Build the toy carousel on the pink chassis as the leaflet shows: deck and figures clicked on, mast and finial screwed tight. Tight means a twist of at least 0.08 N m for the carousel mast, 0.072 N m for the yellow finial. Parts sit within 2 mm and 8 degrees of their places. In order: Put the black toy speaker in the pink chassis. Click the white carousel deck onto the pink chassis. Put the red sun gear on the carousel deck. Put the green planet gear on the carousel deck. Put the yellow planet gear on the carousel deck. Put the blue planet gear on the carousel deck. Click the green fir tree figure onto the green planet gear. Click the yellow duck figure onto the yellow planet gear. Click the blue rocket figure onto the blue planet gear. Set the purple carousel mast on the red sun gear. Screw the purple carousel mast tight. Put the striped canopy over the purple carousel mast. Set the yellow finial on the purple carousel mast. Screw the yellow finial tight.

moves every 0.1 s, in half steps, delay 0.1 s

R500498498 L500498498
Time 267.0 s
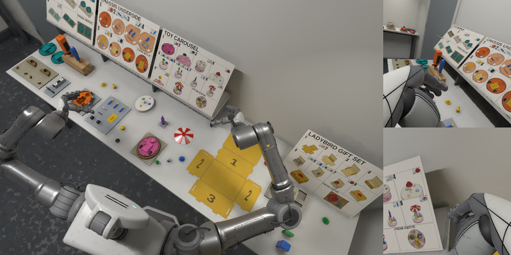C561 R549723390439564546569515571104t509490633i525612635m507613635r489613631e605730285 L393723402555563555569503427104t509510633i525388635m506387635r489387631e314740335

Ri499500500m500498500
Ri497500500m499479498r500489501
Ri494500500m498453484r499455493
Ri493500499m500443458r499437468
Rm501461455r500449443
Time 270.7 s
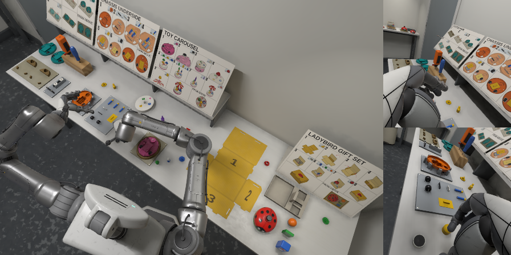C561 R419785390498600499451500587023t515523622i517578624m507547581r489544571e519736353 L393723402555563555569503427104t509510633i525388635m506387635r489387631e314739335

R472546499502492496500
R494530499
hold
hold
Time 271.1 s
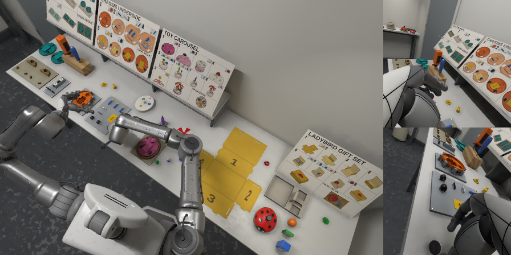C561 R416791390500600500448500585023t515523622i517578624m507547581r489544571e515740353 L393723402555563555569503427104t509510633i525388635m506387635r489387631e314739335

hold
R500498498500500500500
hold
R500502496
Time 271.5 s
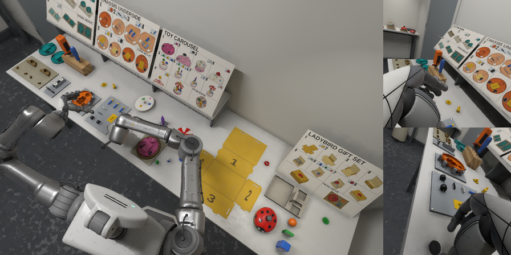C561 R415791390500600500448500585023t515523622i517578624m507547581r489544571e515740353 L393723402555563555569503427104t509510633i525388635m506387635r489387631e314739335

R499514494
R497526494
R499532496
R500530498
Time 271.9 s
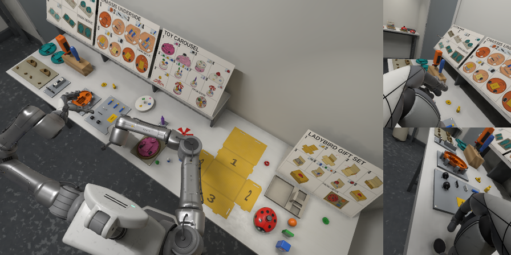C561 R415796390500600500448500585023t515523622i517578624m507547581r489544571e515742353 L393723402555563555569503427104t509510633i525388635m506387635r489387631e314739335

R502526498
R500516496
R500506496
hold
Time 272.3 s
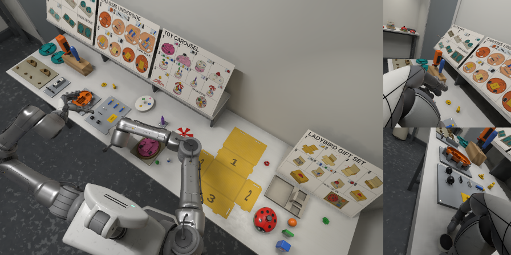C561 R415800390500600500448500585023t515523622i517578624m507547581r489544571e515744352 L393723402555563555569503427104t509510633i525388635m506387635r489387631e314739335

hold
hold
hold
R502496496
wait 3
Rt500503500i500496500
Rt501505500i501495500
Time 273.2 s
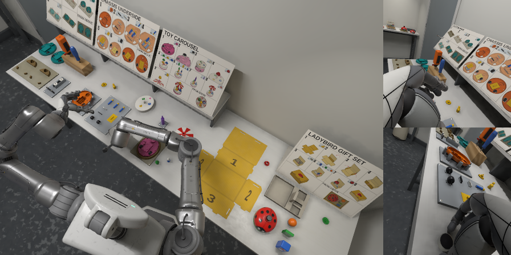C561 R415800390500600500448500585023t515523622i517578624m507547581r489544571e515744352 L393723402555563555569503427104t509510633i525388635m506387635r489387631e314739335

Rt501505500i501495500
Rt501505500i501495500
Rt501505500i500495500
Rt501505500i500495500
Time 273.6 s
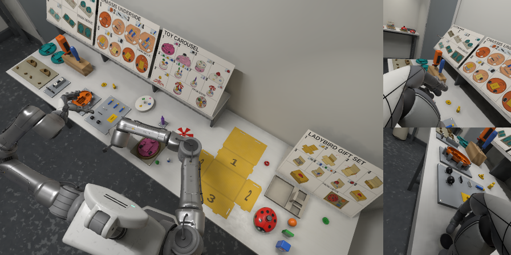C561 R415800390500600500448500585014t516530622i518571624m507547581r489544571e515744352 L393723402555563555569503427104t509510633i525388635m506387635r489387631e314739335

Rt500501500i500499500
Rt500503499i501496498m500500498r500500499
Rt500504498i501494497m500500496r500500497
hold
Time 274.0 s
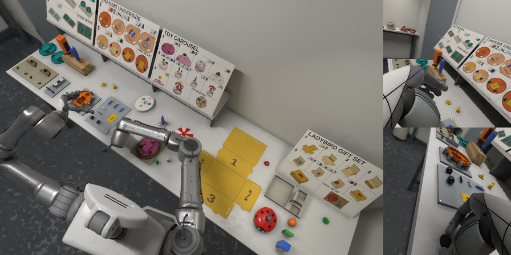C561 R415800390500600500448500585012t516531622i518570624m507547579r489544571e515744352 L393723402555563555569503427104t509510633i525388635m506387635r489387631e314739335

Rt500505499m500500497r500500497
Rt500505499m500500497r500500497
Rt500505499m500500497r500500497
Rt500505499m500500497r500500497
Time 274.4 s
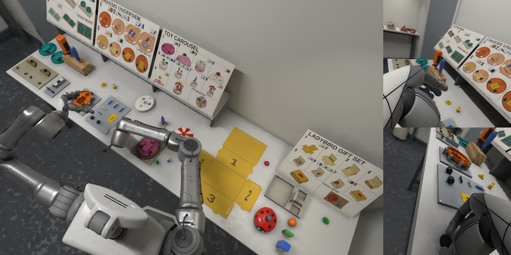C561 R415800390500600500448500585011t517531622i518569623m507547575r489544567e515744352 L393723402555563555569503427104t509510633i525388635m506387635r489387631e314739335

R502496498t500505499m500500497r500501497
R502488498
R500480496t500505499m500501497r500501498
R500478496
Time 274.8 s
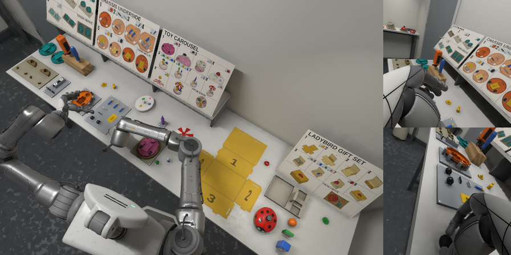C561 R415799390500600500448500585010t517532622i518568623m507547571r489545563e515743353 L393723402555563555569503427104t509510633i525388635m506387635r489387631e314739335

R500478498e496494501
R502478498e496494501
R502480498e500498500
hold
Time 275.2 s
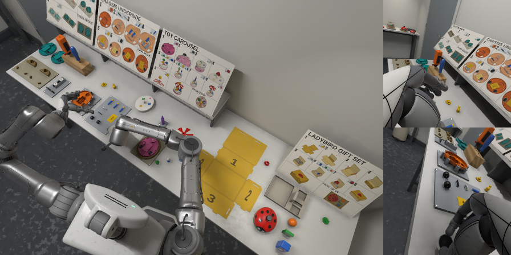C561 R415794390500600500448500585011t517532622i518568623m507548570r489545562e515741353 L393723402555563555569503427104t509510633i525388635m506387635r489387631e314739335

hold
hold
R500496498 L500496498
R500490498e496492500 L500490498e500496500
R500480498e496482500 L502480496e500486500
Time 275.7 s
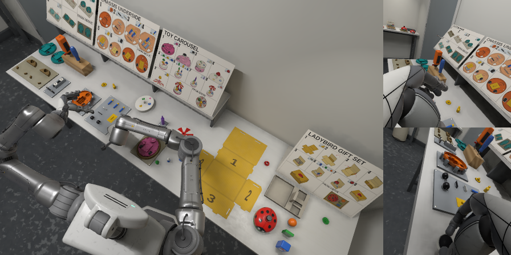C561 R415793390500600500448500585011t517532622i518568623m507548570r489545562e515741353 L393723403555563554569503427104t509510633i525388635m506387635r489387631e314739335

R502468498e496470500 L502468496e500474500
R502460496e496462500 L502460496e500466500
R502452496e496456500 L500452496e500458500
R500444498e496450501 L500444496e500450500
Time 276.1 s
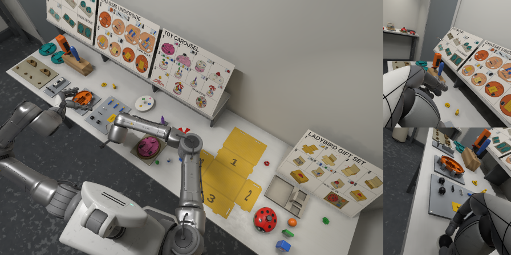C561 R415785390500600500448500585011t517532622i518568623m507548570r489545562e515733353 L393715402555563555569503427104t509510633i525388635m506387635r489387631e314731335

R500444498e496452501 L502444496e500450502
R502454498e496460500 L502454498e500460502
R502454498e496460500 L502454498e500462500
R500454498t500505499i500497500e496458500 L502454496e500460500
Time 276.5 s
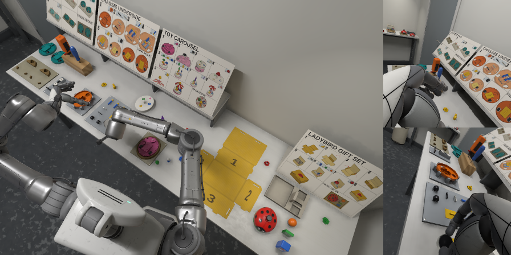C561 R415777390500600500448500586011t517532622i518568623m507548570r489545562e515725353 L393706402555563555569503427104t509510633i525388635m506387635r489387631e314723335

R500454496e496458500 L502454496e500462500
R502456496t500505498e496458500 L502456496e500462500
R502454496e496456500 L500452496e500460498
R502450498e496452500 L500448496e500454498
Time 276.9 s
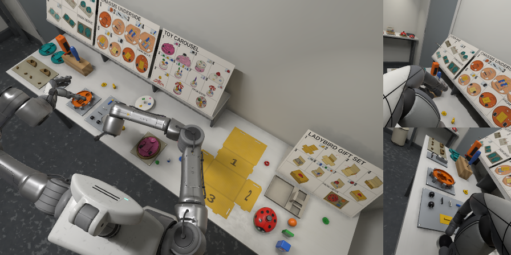C561 R415766390500600500448500585011t517532622i518569624m507548570r489545562e515714353 L393695402555563555569503427104t509510633i525388635m506387635r489387631e314712335

R500448496e496452500 L502448496e500454500
R500448498e496454500 L502450496e500456500
R500452496e496456500 L502452496e500460500
R502452498t500505499e496454500 L502450496e500458500
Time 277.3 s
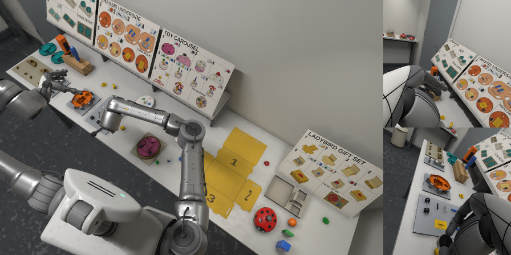C561 R415756390500600500448500585011t517532622i518569624m507548570r489545562e515704353 L393685402555563555569503427104t509510633i525388635m506387635r489387631e314702335

R502450496t500505499e496454500 L502450496e500456500
R502450498t500505499e496454500 L500450496e500456498
R500450496t500505498e496454500 L500450496e500456498
R500452496t500505498e496454500 L502452498e500458500
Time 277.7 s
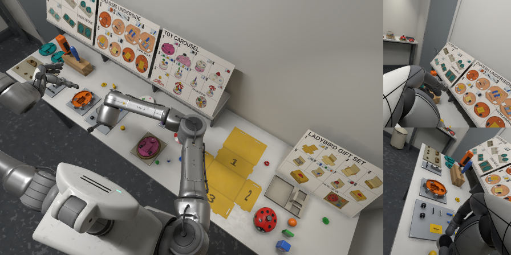C561 R415747390500600500448500585010t517532622i518569624m507548570r489545562e515696353 L393676402555563555569503427104t509510633i525388635m506387635r489387631e314694335

R500452496t500505498e496454500 L502452498e500458500
R502456498t500505498i501496498e496458500 L502454496e500460498
R502462498t499505498e496462500 L502462496e500466498
R502472496t499505499e496472500 L502472496e500478498
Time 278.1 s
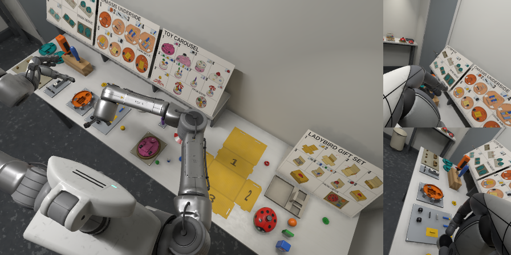C561 R415737390500600500448500585011t517532622i518569623m507548570r489545562e515685353 L393666402555563555569503427104t509510633i525388635m506387635r489387631e314683335

R500482496t499505498 L500482496
Rt499505498i500496499
Rt499505498
R502496498t499505498
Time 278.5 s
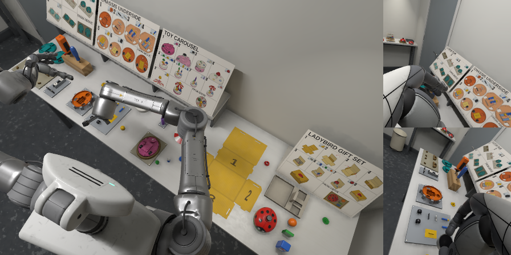C561 R415735390500600500448500585011t517532622i518569623m507548570r489545562e515683353 L393665402555563555569503427104t509510633i525388635m506387635r489387631e314681335

Rt499505498
Rt499505498
R511508493t499505498
R536536488496500498500t499505499
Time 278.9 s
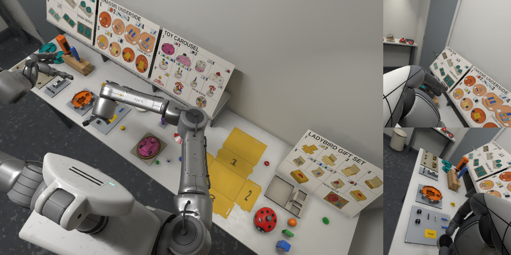C561 R416736389500600500448500585011t517532622i518569623m507548570r489545562e516683353 L393664402555563555569503427104t509510633i525388635m506387635r489387631e314681335

R560562485492500497500t499505499
R571572483492500497500t499505498
R573574481492500497500t499505498
R569572480490500497500t499505498e553548480
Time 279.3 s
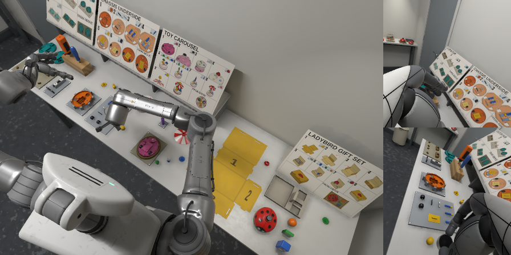C561 R429750386502600495448505585011t517532622i518568623m507548569r489545562e527690350 L393664402555563555568503427104t509510633i525388635m506387635r489387631e314681335

R567572482490500497500t499505498 L500498496
R567572482492500497500t499505498
R569574482492500497500t499505498
R571572483490500497500t499505498
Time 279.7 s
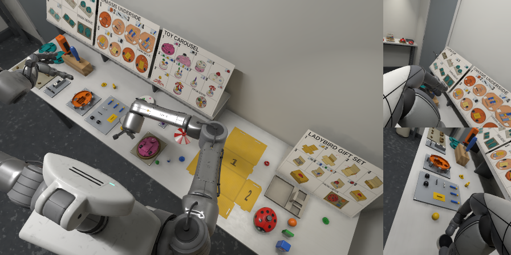C561 R443766383504599489448511585011t517532622i518568623m507548569r489545562e538699346 L393665402555563555569503427104t509510633i525388635m506387635r489387631e314681335

R569572482490500497500t499505498
R567572482492500497500t499505499
R556568485494500497500t499505499e532538472
R535558490496500498500t499505498
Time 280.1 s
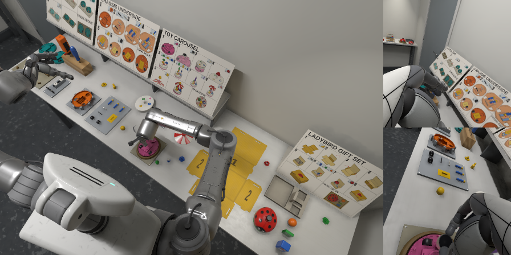C561 R456781380506598483449518584011t517532622i518568623m507548569r489545562e547706340 L393664402555563555569503427104t509510633i525388635m506387635r489387631e314681335

R517544492t499505498
R505522495t499505498
R502504498t499505498
Rt499505498
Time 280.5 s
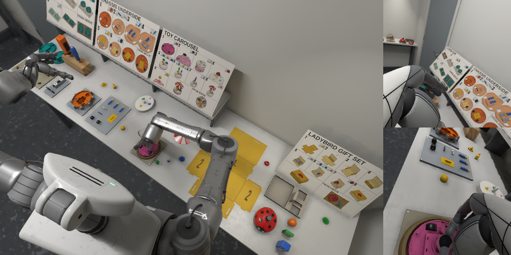C561 R458787379507598482449519584011t517532622i518568623m507548569r489545562e547709338 L393665402555563555569503427104t509510633i525388635m506387635r489387631e314681335

Rt499505498
R500498496t499505499
R500504498t499505499
R500508498t499505499
R502508498t499505498
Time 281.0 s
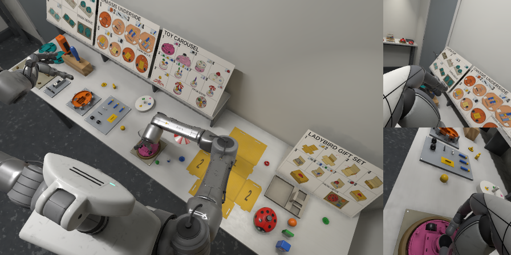C561 R458788379507598482449519584011t517532622i518568623m507548569r489545562e547710338 L393664402555563555569503427104t509510633i525388635m506387635r489387631e314681335

R502506498t499505498
R502506498t499505498
Rt499505498
R500500496t499505498
